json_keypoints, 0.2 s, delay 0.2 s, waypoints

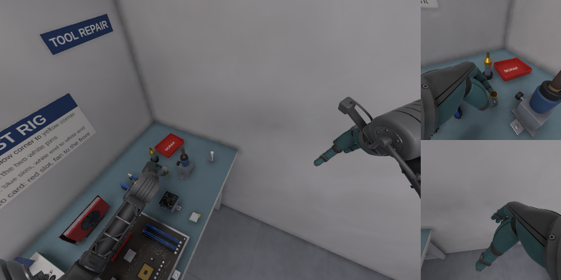R 638 -38 1162, -1 29 -96, 96 -26 -9, 96, tips 15 -12 123, 21 106 124, 4 106 125, -13 107 122. L 438 465 849, 57 -5 -82, -8 -100 0, 5, tips 15 -33 125, 15 -61 126, 7 -44 66, -10 -41 59. Base. Camera 223 47 1526, 53 40 -75, 60 -80 0
{"right": {"points": [639.5, -72.6, 1276.9, 582.3, -22.2, 1167.5, 693.7, -52.9, 1156.7], "thumb": [14.9, -12.0, 123.1], "index": [21.1, 105.7, 124.2], "middle": [3.9, 106.3, 125.3], "ring": [-12.5, 106.7, 121.6]}, "left": {"points": [369.4, 470.0, 947.6, 436.6, 452.0, 849.1, 438.7, 477.0, 849.1], "thumb": [14.9, -32.5, 124.9], "index": [15.3, -61.4, 125.8], "middle": [6.7, -43.8, 66.5], "ring": [-10.1, -41.3, 59.1]}, "base": [0.0, 0.0, 0.000]}

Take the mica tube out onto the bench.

{"right": {"points": [639.5, -72.6, 1276.9, 582.3, -22.3, 1167.5, 693.7, -53.0, 1156.7]}, "left": {"points": [369.5, 470.0, 947.6, 436.4, 447.8, 849.0, 439.1, 481.0, 849.0], "thumb": [15.0, -24.9, 124.5], "index": [14.5, -68.9, 125.5], "middle": [6.6, -43.8, 67.4], "ring": [-10.0, -40.8, 60.1]}, "base": [0.6, 0.1, 0.000]}
